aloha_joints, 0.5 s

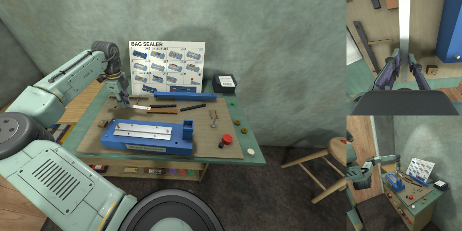R joints -67 102 86 86 -101 -95 83, 747 224 80, 1 1 -100, -98 22 -1, 19. Torso joints 610. Base. Camera 236 -3 520, 69 -2 -73, -4 -100 0
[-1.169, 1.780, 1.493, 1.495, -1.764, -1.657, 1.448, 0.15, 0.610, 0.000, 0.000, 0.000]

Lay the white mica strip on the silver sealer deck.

[-1.408, 1.855, 1.335, 1.962, -1.925, -1.675, 1.131, 0.12, 0.610, 0.000, 0.000, 0.000]
